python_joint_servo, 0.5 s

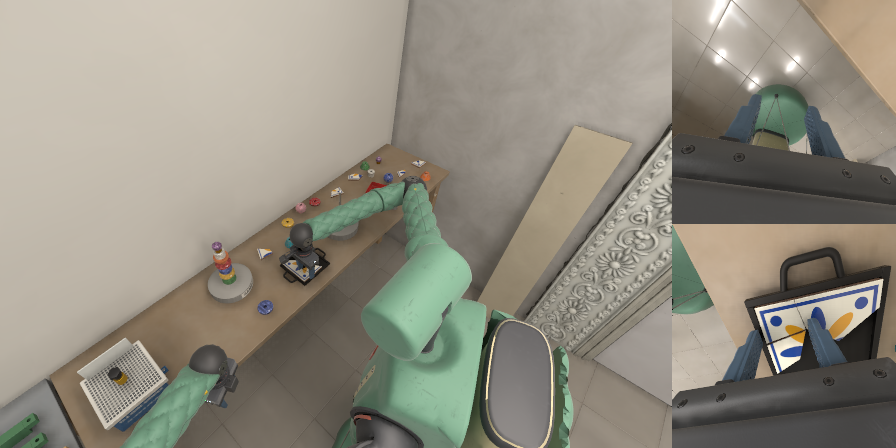R joints 55 72 -63 134 78 -92 -13, 539 -341 40, 0 0 -100, 95 -31 0, 55. L joints 107 52 -114 138 -91 75 -87, 518 172 96, 0 0 -100, 18 -98 0, 52. Torso joints 611. Base. Camera 88 359 1139, 29 -64 -71, -91 -41 -1
right.servo_j([0.966, 1.261, -1.108, 2.332, 1.356, -1.603, -0.227])
right.gripper.move(0.055)
left.servo_j([1.872, 0.913, -1.986, 2.403, -1.582, 1.315, -1.512])
left.gripper.move(0.052)
torso.move(0.611)
base.move(0.000, 0.000, 0.000)

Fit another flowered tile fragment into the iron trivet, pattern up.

right.servo_j([0.990, 1.287, -1.079, 2.348, 1.406, -1.626, -0.214])
